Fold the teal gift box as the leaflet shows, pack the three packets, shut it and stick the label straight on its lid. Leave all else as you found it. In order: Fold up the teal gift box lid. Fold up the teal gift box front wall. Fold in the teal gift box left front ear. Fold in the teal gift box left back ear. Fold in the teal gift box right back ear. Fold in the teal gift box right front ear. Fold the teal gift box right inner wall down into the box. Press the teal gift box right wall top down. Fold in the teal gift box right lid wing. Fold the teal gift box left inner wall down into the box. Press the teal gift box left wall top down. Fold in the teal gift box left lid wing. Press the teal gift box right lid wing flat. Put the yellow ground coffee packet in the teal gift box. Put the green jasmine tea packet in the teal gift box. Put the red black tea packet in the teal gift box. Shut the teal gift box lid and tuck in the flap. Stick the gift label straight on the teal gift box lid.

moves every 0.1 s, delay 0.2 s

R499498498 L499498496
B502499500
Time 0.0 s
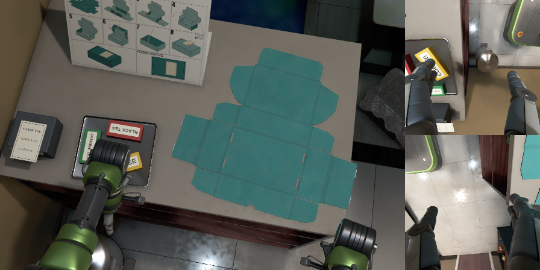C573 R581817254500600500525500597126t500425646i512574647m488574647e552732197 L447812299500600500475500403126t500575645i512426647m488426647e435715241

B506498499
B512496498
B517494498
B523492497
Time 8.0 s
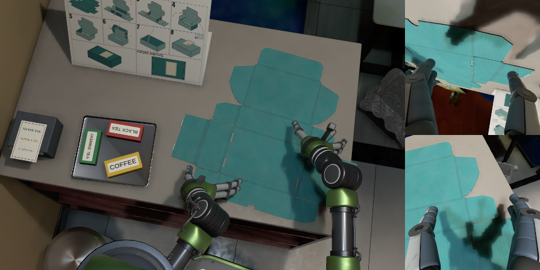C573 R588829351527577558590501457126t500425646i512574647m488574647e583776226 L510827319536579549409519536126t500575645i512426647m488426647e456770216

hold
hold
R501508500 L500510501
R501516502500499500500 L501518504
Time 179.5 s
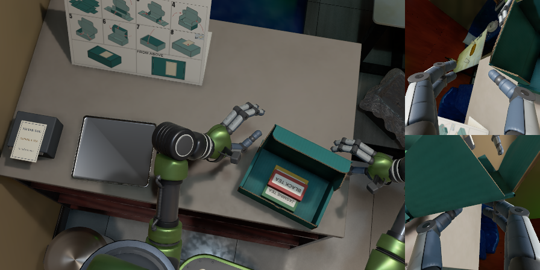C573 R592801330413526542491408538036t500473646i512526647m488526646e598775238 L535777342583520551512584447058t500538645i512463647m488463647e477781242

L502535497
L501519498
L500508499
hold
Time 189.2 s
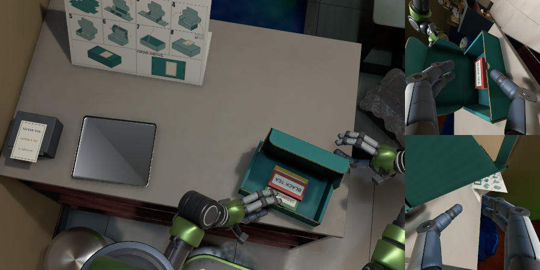C573 R595801335412526540490408538036t500473646i512526646m488526646e601772244 L544810299591534524476590464065t500542645i512460647m488460647e463775213

L456495537489505491500
L471496536491504493500
L485497537493503494500
L500498541493502493500
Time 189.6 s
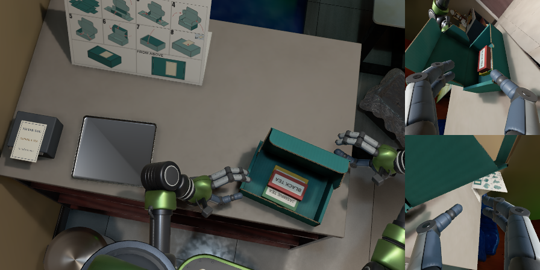C573 R595801335412526540490408538036t500473646i512526646m488526646e601772244 L527809311596524513485587453065t500542645i512459647m488460647e478779226

L512499545492503493500
L518500541492504494500
L519500534494504496500
L513500521
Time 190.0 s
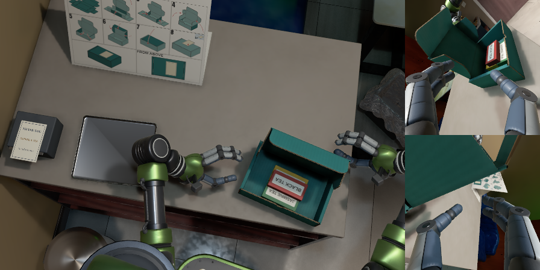C573 R595801335412526540490408538036t500473646i512526646m488526646e601772244 L524808325598516508490583446065t500542645i512459647m488460647e477781244

L507499509
hold
hold
L500499499
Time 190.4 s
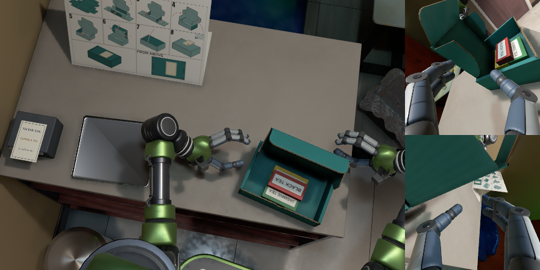C573 R595801335412526540490408538036t500473646i512526646m488526646e601772244 L529808334599513503491581442066t500542645i512459647m488460647e477781256

hold
hold
R498499499 L503502493499499500500
R497499497500499500500 L507504487498497501500
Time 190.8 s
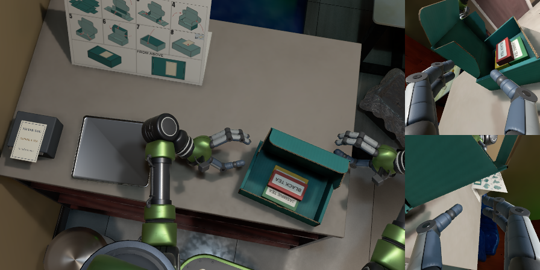C573 R595801335412526540490408538036t500473646i512526646m488526646e601772244 L529808334599513503491581442066t500542645i512459647m488460647e477781256

R495499495 L510507485498496500500
R493499494500498500500 L512508488
R492499493 L510510492499499500500
R492499494500498500500 L508510495499500502500
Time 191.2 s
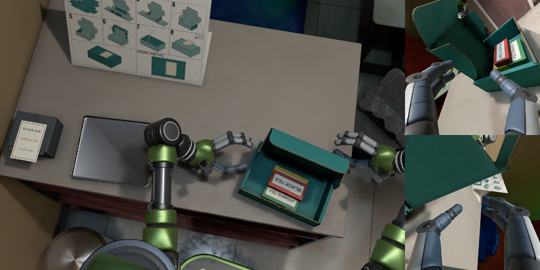C573 R594801334412526539490408538036t500473646i512526646m488526646e600773243 L532809331599514506493580440066t500542645i512459647m488460647e477781251

R493499494 L505509497501500505500
R494499495 L504507498503501508500
R495499494500499500500 L504503498506501512500
R496498494 L505501498508502514500
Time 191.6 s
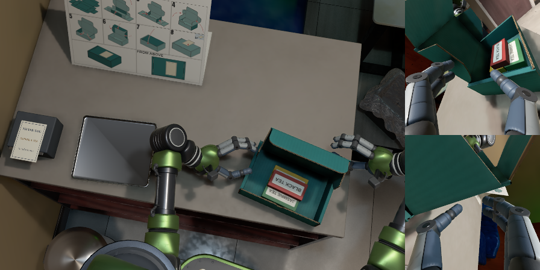C573 R592801333411526538489408538036t500473646i512526646m488526646e599773242 L535812329599515506492579439065t500541645i512459647m488460647e477781250

R496498492502500498500 L503501498509502509500t500505501
R495498491503502497500 L501501497509502503500t500507501
R494499489504503495500 L498501497510502497500t500508501
R493499488505503495500 L497501496511502494500t500510501
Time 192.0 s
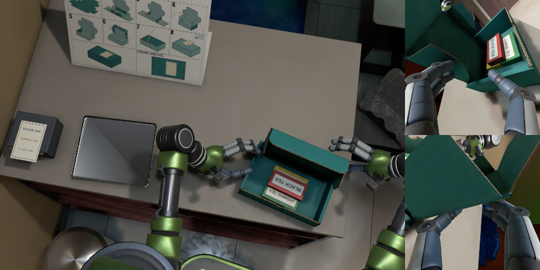C573 R590801331411527537488408538036t500473646i512526646m488526646e598774240 L536813328596528506480581445061t500537645i512459647m488460647e477781249

R493499487505503495500 L497501495512502492500t500511501
R493499489505503495500 L497501495512502492500t500512501
R495499492 L498501495509502495500t500513500
R497499496502501498500 Lt500514500
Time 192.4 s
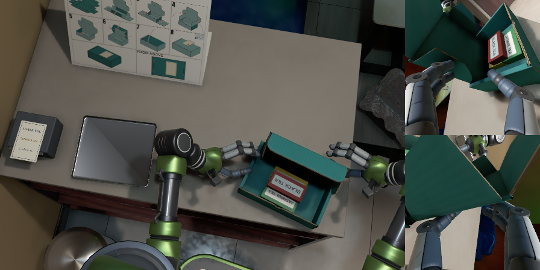C573 R589800327414530541484407533036t500473646i512526646m488526646e594777234 L535812327597522506483588455060t500537645i512459647m488460647e477781246

L499502498
Lt500515500
Lt500516499
hold
